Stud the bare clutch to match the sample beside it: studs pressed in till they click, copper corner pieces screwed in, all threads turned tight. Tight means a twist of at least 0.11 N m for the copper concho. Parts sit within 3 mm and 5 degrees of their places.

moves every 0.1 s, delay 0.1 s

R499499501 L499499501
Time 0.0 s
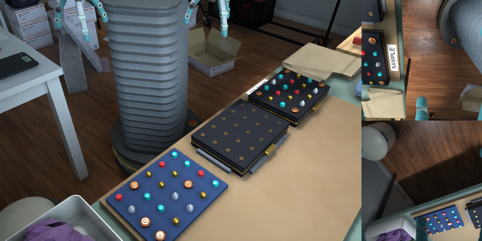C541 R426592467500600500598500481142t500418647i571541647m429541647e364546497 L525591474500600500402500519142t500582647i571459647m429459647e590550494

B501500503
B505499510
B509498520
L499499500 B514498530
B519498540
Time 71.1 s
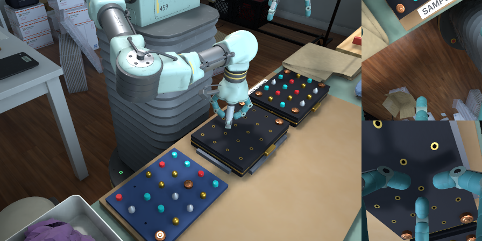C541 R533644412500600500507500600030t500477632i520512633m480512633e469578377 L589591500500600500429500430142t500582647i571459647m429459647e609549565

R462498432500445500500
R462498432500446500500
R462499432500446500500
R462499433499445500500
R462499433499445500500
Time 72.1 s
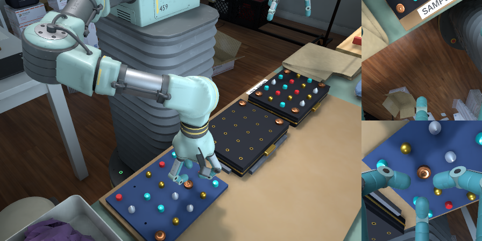C541 R502644359499600501401499517030t500477632i520512633m480512633e436564372 L589591500500600500429500430142t500582647i571459647m429459647e609549565

R467499442500445499500
R471502449500445499500
R475506456499445499500
R480511465499445500500
R484515474499445500500
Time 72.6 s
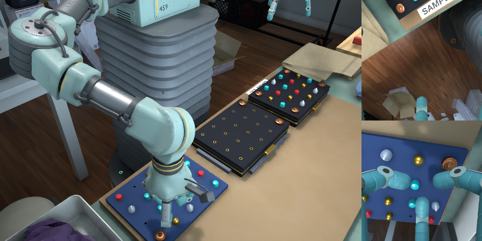C541 R490645338500600501416501446030t500477632i520512633m480512633e433563373 L589591500500600500429500430142t500582647i571459647m429459647e609549565

R490516482499445500500
R493514489499448500500
R496509494499461500500
hold
hold
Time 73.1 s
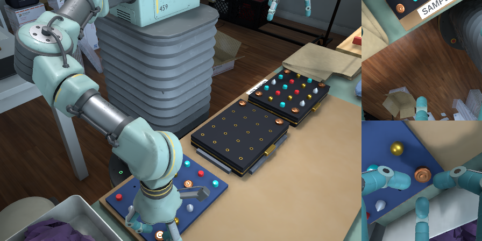C541 R486651332500600500466500406030t500477632i520512633m480512633e435565373 L589591500500600500429500430142t500582647i571459647m429459647e609549565

hold
hold
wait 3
R500498502
hold
R501498502
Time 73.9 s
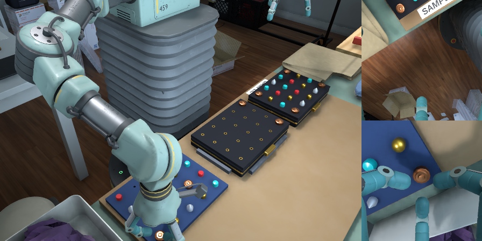C541 R486651332500600500471500404030t500477632i520512633m480512633e435566373 L589591500500600500429500430142t500582647i571459647m429459647e609549565

hold
hold
R499507501
R499515501
R499518501
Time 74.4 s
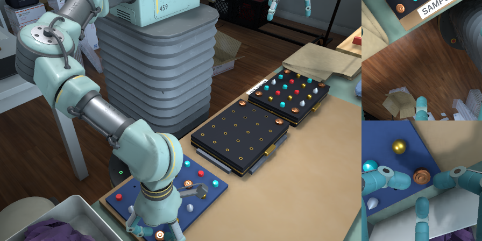C541 R487653332500600500471500404030t500477632i520512633m480512633e435567373 L589591500500600500429500430142t500582647i571459647m429459647e609549565

R499516501
R499511501
R499508501t500504501i496498500m504497500
R500505501t500505501i495497500
Rt500505500m504497500
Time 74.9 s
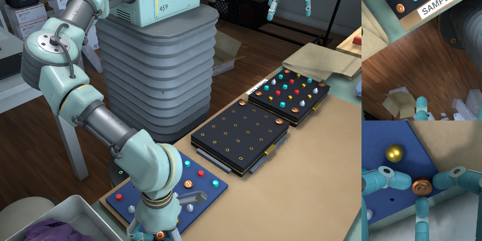C541 R486658332500600500471500404025t500480633i518510633m482511633e437570373 L589591500500600500429500430142t500582647i571459647m429459647e609549565

R500502501t500504500i495497500m505497500
Rt500500499i498499499m502499499
Rt500501498i496498497m504497497
Rt500504497i493496495m507496495
Rt500505497
hold
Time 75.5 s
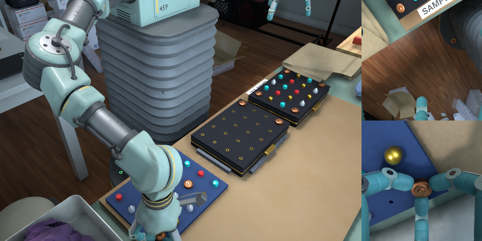C541 R487659332500600500471500404020t500481632i516509632m484509632e437570373 L589591500500600500429500430142t500582647i571459647m429459647e609549565

Rt500504498
hold
Rm506497497
R499498501t500502499i495497498m505497498
R499495501i496497498m504498498
R499490501
R499484502t500502499i497498498
R500475502m503498498
R502468505500499500500
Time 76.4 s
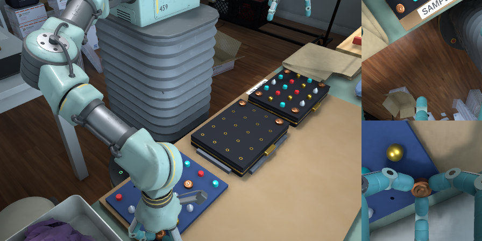C541 R487655332500600500471500404021t500481632i516509632m484509632e436568373 L589591500500600500429500430142t500582647i571459647m429459647e609549565

R512462513500494500500t500502499
R523462525500488500500
R535471537500483500500
R542482545500480500500
R546492550500480500500
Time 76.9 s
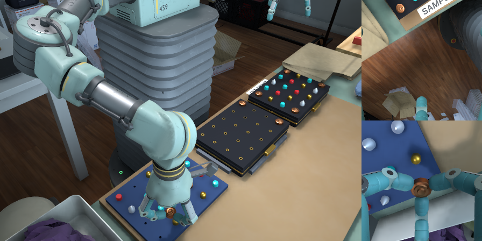C541 R496643341500600499486499401021t500481632i516509632m484509632e437561372 L589591500500600500429500430142t500582647i571459647m429459647e609549565

R548496551501480500500
R548498552501480500500
R548498552501479500500
R548499552500479500500
R548499552500479500500
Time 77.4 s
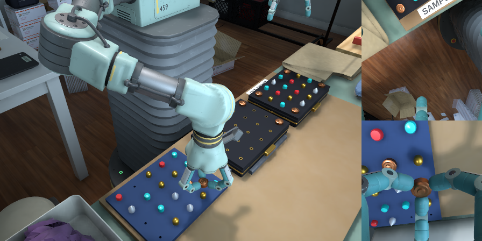C541 R516643360500600500514500401021t500481632i516509632m484509632e450560372 L589591500500600500429500430142t500582647i571459647m429459647e609549565

R545499549500480500500
R542499545500480499500
R537499540500480499500
R532499535500479499500
R527499530500480500500
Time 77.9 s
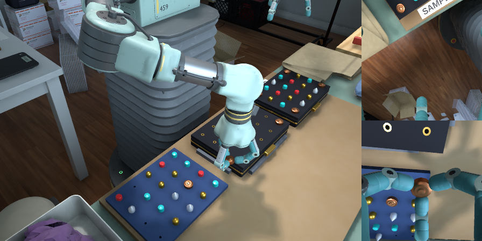C541 R533643377500600500540500408021t500481632i516509632m484509632e466560375 L589591500500600500429500430142t500582647i571459647m429459647e609549565

R522499525500480500500
R517500519500480500500
R512500514500481500500
R507500509500486500500
hold
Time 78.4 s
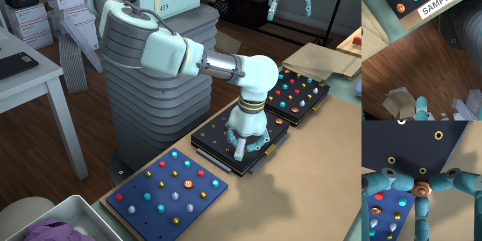C541 R540643384500600500562500422021t500481632i516509632m484509632e475559377 L589591500500600500429500430142t500582647i571459647m429459647e609549565

hold
hold
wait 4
R498499499
hold
hold
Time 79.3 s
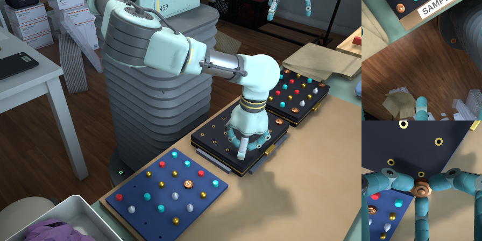C541 R541643384500600500565500424021t500481632i516509632m484509632e475559377 L589591500500600500429500430142t500582647i571459647m429459647e609549565

hold
hold
R498507500t500503499i495496497m505497497
R498515499t500504498i494495496m506496496
R498519499
R499517499i494496496
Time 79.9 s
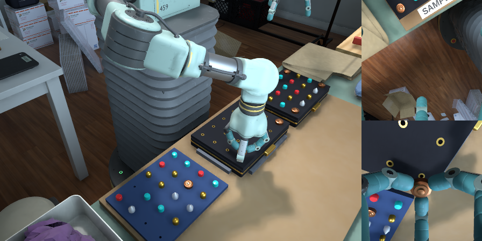C541 R540647384500600500565500424020t500481632i516508632m485508632e475561377 L589591500500600500429500430142t500582647i571459647m429459647e609549565

R499513500
R499508501
R499504501
hold
hold
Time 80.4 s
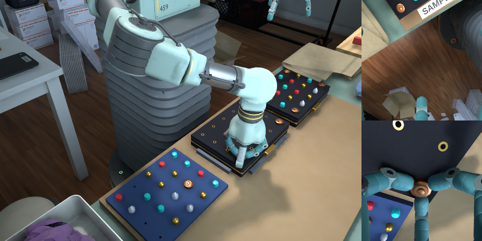C541 R541651384500600500565500424020t500481632i516508632m485508632e476564377 L589591500500600500429500430142t500582647i571459647m429459647e609549565

hold
R498500500500524500500t500507496i491495494m509495495
R498500500500548500500t500508496i490494493m510494494
R498499500500568500500
R498499500500576499500m509493494
R498499500500580499500
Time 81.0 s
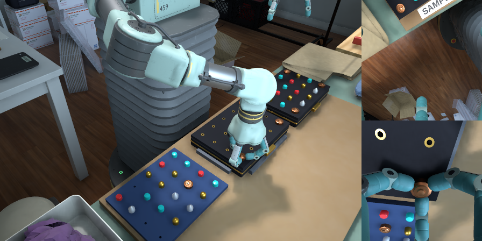C541 R540651384499600500522500402019t500481632i516508632m485509632e475566377 L589591500500600500429500430142t500582647i571459647m429459647e609549565

R498499500500581500500
R497499500500581500500
R497499500500581500500
R497499500500581500500
R498499500500581500500
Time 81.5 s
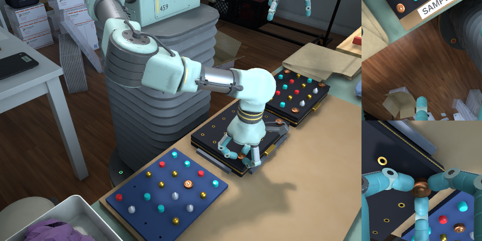C541 R540651384500600500424500435019t500481632i516507631m485508632e473571377 L589591500500600500429500430142t500582647i571459647m429459647e609549565

R498499501500581500500
R498499501500581500500
R498499501500582500500e498522503
R498499501500582500500
R498499501500582500500
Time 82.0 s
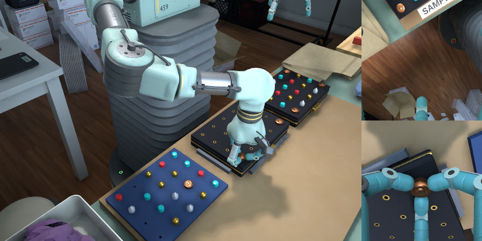C541 R540651384500600500407500537019t500481632i516507631m485508632e471578377 L589591500500600500429500430142t500582647i571459647m429459647e609549565

R498499501500581500500
R498499501500581500500
R498499501500581500500
R499499501500581500500
R499499501500581500500
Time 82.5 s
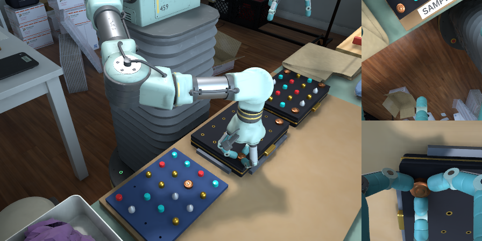C541 R540651384500600500491500600019t500481632i515507631m485508632e470586379 L589591500500600500429500430142t500582647i571459647m429459647e609549565

R499499500500581500500
R499499500501581500500
R499499500501581500500
R499499500500577500500
R499499500500557500500
